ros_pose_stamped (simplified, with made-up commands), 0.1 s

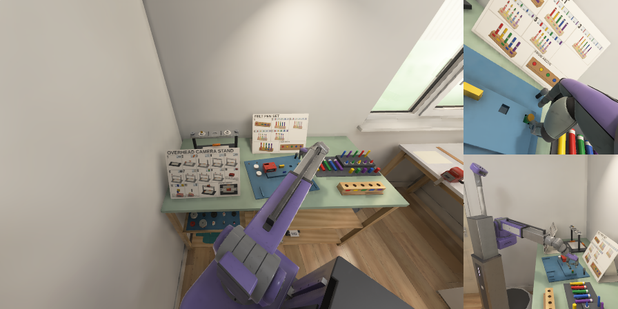R 153 -773 898, 0 0 -100, 65 -76 0, 14, tips 15 25 122, 15 70 123, 7 37 87, -9 32 78, -19 32 70. Base. Head -49 44. Camera 9 106 1668, 48 -54 -69, -75 -66 0
pose: {position: {x: 0.1529, y: -0.7728, z: 0.8982}, orientation: {x: 0.938, y: 0.347, z: 0.000, w: 0.000}}
gripper: {position: 0.0139}
thumb: {thumb_x: 0.0146, thumb_y: 0.0245, thumb_z: 0.1225}
index: {index_x: 0.0153, index_y: 0.0702, index_z: 0.1231}
middle: {middle_x: 0.0066, middle_y: 0.0366, middle_z: 0.0866}
ring: {ring_x: -0.0088, ring_y: 0.0316, ring_z: 0.0784}
little: {little_x: -0.0186, little_y: 0.0322, little_z: 0.0705}
base: {forward: 0.0000, left: 0.0000, turn_left: 0.000}
head: {pan: -0.847, tilt: 0.759}

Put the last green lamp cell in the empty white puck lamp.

pose: {position: {x: 0.1525, y: -0.7722, z: 0.8798}, orientation: {x: 0.938, y: 0.347, z: 0.000, w: 0.000}}
gripper: {position: 0.0135}
thumb: {thumb_x: 0.0147, thumb_y: 0.0252, thumb_z: 0.1225}
index: {index_x: 0.0153, index_y: 0.0709, index_z: 0.1232}
middle: {middle_x: 0.0066, middle_y: 0.0367, middle_z: 0.0867}
ring: {ring_x: -0.0088, ring_y: 0.0314, ring_z: 0.0777}
little: {little_x: -0.0183, little_y: 0.0324, little_z: 0.0709}
base: {forward: -0.0002, left: -0.0002, turn_left: 0.000}
